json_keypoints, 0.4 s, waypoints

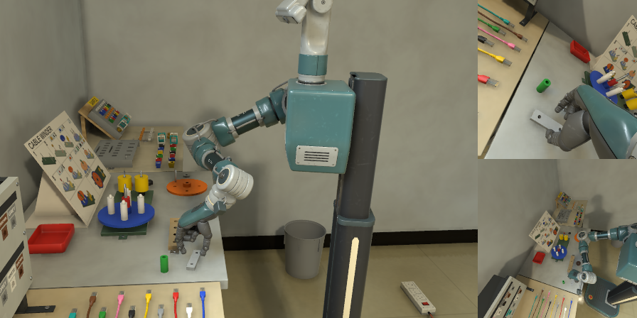R 335 177 855, -1 0 -100, 100 -4 -1, 21, tips 15 21 124, 15 72 125, 7 43 74, -10 40 66, -22 39 60. Base. Camera 134 1171 1456, 8 -94 -32, -99 -10 3
{"arm": {"points": [335.7, 176.5, 974.7, 314.4, 177.5, 854.9, 355.7, 175.6, 854.6], "thumb": [15.2, 21.4, 124.2], "index": [15.2, 72.4, 125.5], "middle": [6.6, 43.1, 74.1], "ring": [-10.1, 39.8, 65.9], "little": [-21.8, 38.8, 59.7]}, "base": [0.0, 0.0, 0.000]}

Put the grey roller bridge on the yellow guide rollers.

{"arm": {"points": [336.1, 174.4, 952.9, 315.9, 175.1, 833.1, 354.7, 173.7, 832.8], "thumb": [15.3, 22.4, 124.1], "index": [15.2, 71.0, 125.5], "middle": [6.6, 44.1, 74.1], "ring": [-10.1, 40.4, 66.2], "little": [-20.7, 38.8, 59.7]}, "base": [-0.1, -0.3, 0.000]}
